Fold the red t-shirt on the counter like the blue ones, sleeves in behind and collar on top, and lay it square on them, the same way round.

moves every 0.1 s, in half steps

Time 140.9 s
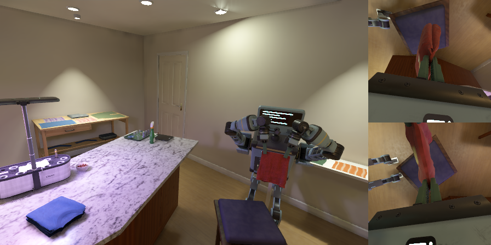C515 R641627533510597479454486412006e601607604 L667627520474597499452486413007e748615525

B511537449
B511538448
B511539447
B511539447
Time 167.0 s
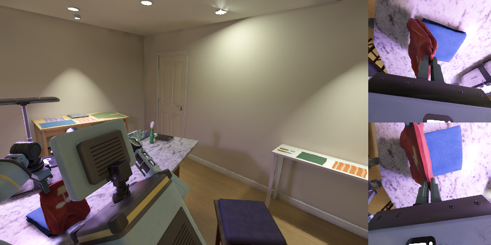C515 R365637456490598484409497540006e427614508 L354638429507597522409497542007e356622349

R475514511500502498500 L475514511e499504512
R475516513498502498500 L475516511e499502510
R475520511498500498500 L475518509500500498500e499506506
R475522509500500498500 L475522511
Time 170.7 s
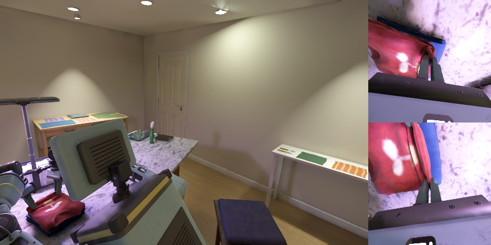C515 R337668469504597478410513541006e409633493 L326669442521597516410512543007e356637373

R491502511 L491502511
R491502511500498498500 L491502509
R493502507 L493502507
R494502505 L494502505498500498500
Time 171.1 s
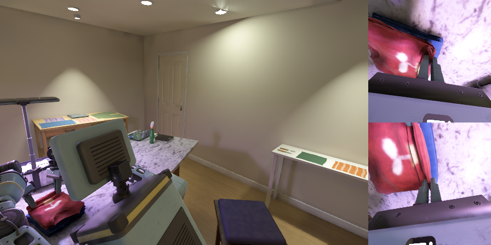C515 R335669471505597478409514540006e407633489 L324670444521596516410513542007e359637378

R496504502 L496504502
R496506502498500498500 L498506502
R496508500 L496510500500500498500
R498510498500500498500 L496510498
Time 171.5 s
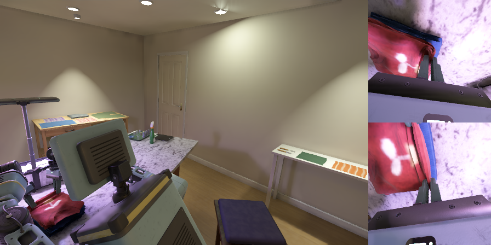C515 R334670471506597477410515540006e406634487 L323671445523596515411515542007e360637381

R498512500 L498510500
R500510500 L500510500
hold
L500502498500500498500
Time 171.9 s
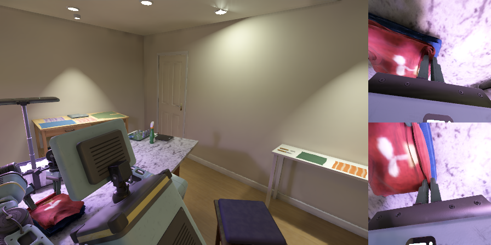C515 R334672471506597477410515540006e406635487 L323673445523596515411515542007e360638380

hold
hold
hold
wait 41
R498500500500500500503 L498500500500500502505
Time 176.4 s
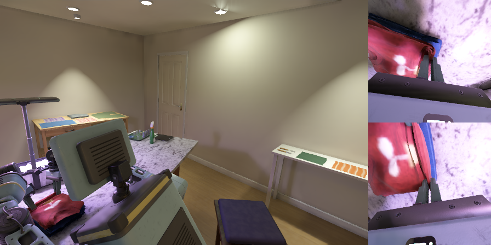C515 R334672471506597477410515540006e406635487 L323673445524596515411516542007e360638381

R496500502500500502511 L496500502500500504510
R494500503500500504500 L496498502
R494498503502500504508 L496498502502500504509
R496498502502500504500 L496498502503500506500
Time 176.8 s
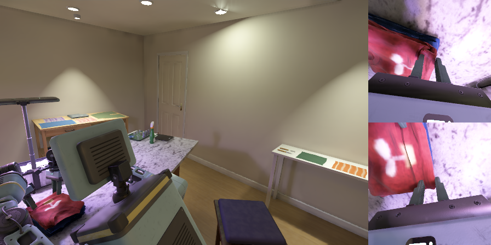C515 R333672472504597478409513540025e406635487 L322673445521597516410512542026e360638380

R496498500502500504509 L496498498502500504508
R496496502501500506500 L498496502502500504500
R496494502501500506503 L498494502503500506504
R498490500502500504500 L500490500e498488486
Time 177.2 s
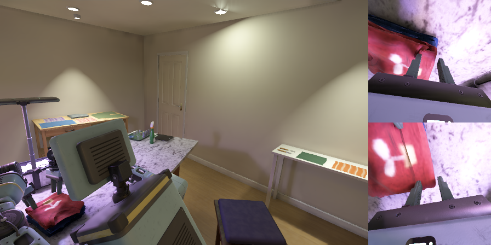C515 R332671472500598479409509540037e407634490 L321672446517597517410508543038e358638377

R500484498502500504504 L500484498500500504503
R500476498503500506500 L500476500503500506500
R500470502501500506504 L502468502502500504504
R502466500500500504500 L502466500500500504500
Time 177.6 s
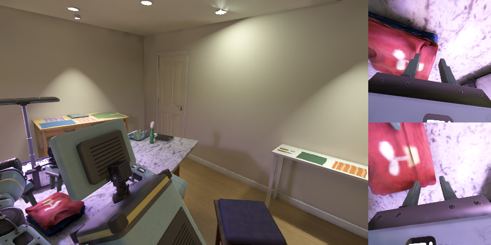C515 R332666472497598480409505540045e408631490 L322667445515597519410505543045e359634376

R504466500502500502500 L502466498500500504500
R508468495502500502500 L506468495
R511468493502500502504 L511468493500500502504
R515468492504500500500 L517468490500500504500
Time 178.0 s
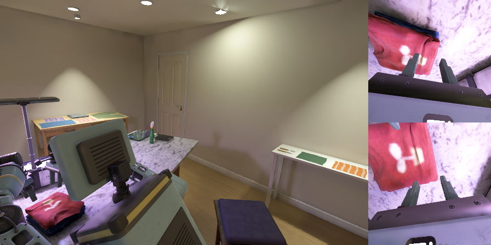C515 R334658471495598482409503541049e410627490 L323658444512598519410503543049e359631375

R521466490504500500500 L521466486
R527466485504500500500 L524466481498500502500
R530466485504500500504e520472516 L528466481498500502505
R532466482 L532466478498500502500
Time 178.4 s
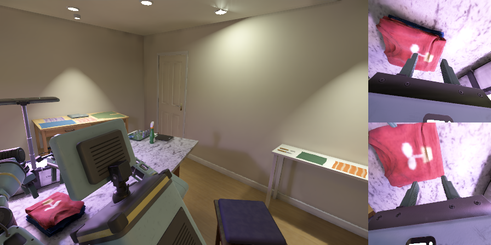C515 R339651468495599485409502541053e413622493 L328652441510598518409501543054e358627368

R534468480504500500500 L532466476
R534470480504500500500 L532468476498500502500e500478466
R534470480504500500505 L534470476498500502504e500478468
R532472480 L532474476498500500500
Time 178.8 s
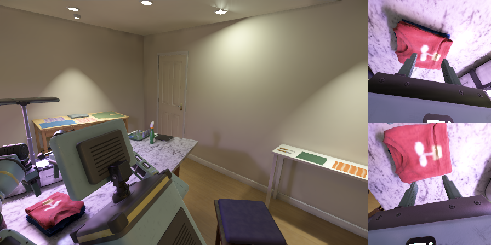C515 R348643463495599488409500541058e417617496 L336644435507598517409500542058e357623360

R530474481502500500500 L530476479
R527480485504500500500 L526480481498500500500
R523484487 L520484484
R513490492 L511490491
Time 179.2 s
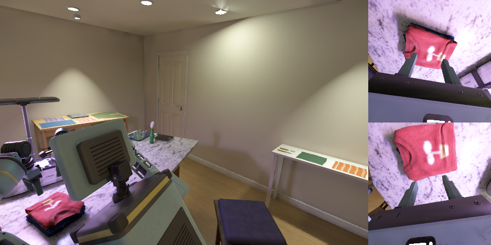C515 R353639460495599490409500541058e419614497 L341640431507598516409500542058e357621356

L504496498500500500503
hold
hold
hold
hold
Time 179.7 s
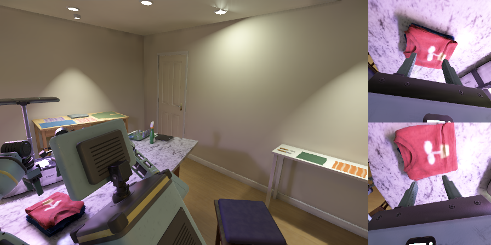C515 R353639460495599490409500541058e420614497 L341640431507598516409500542061e357621356

R514498500500500500509 L511498491500500500506
R530494501500500500516 L522494481500500500513
R544488501 L531490474
R553488502500500500507 L537486470500500500507
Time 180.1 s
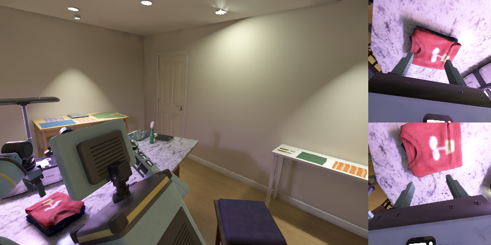C515 R361637460495599490409500541080e423613501 L347638426507598516409499542080e356621351

R559486504 L543484467
R563486503500500498507 L546484463500500498508e502490462
R567484503 L548484460e504490459
R569484502500500500507 L550484460500500500507e506490459
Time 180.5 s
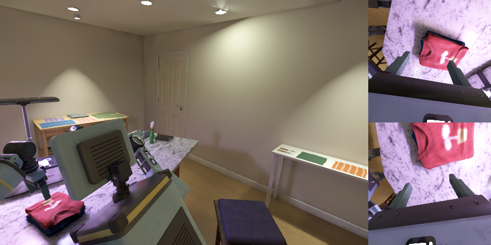C515 R375634460495599490409500541095e431611509 L357635418507598516409500542095e357620343

R567486503 L550484460
R565486503500500498507e539488526 L548484462498500498507
R559486504e539488522 L542486465
R553488502500500500508 L539486468500502500507
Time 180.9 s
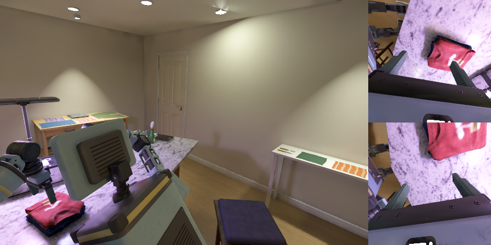C515 R388631461495599491409500541109e440609515 L367631409507598516409500542109e358618335

R544490501500500500500 L533490472
R534492502 L526492479500500498500
R518496502 L513496489
R506498499 L504498498
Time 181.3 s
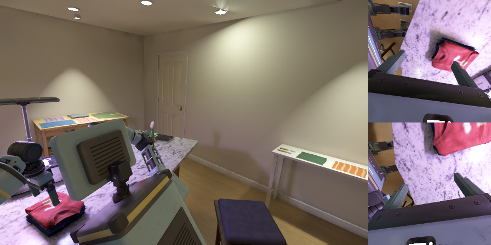C515 R395630461495599491409500541110e444609518 L371630406508598516409500542110e359617332

hold
hold
hold
hold
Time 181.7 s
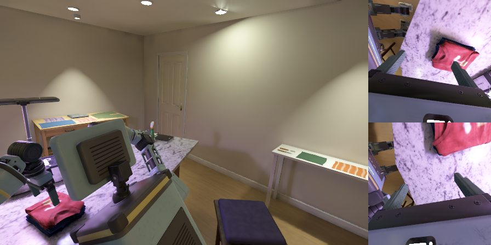C515 R395630461496599491409500541110e444609518 L371630406508598516409500542110e359617332

hold
hold
hold
hold
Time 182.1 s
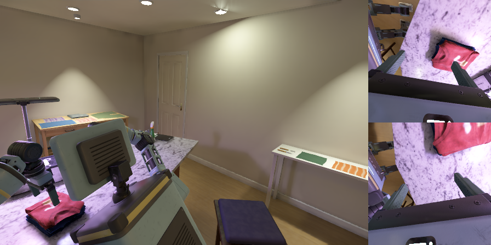C515 R395630461496599491409500541110e444609518 L371630406508598516409500542110e359617332

done
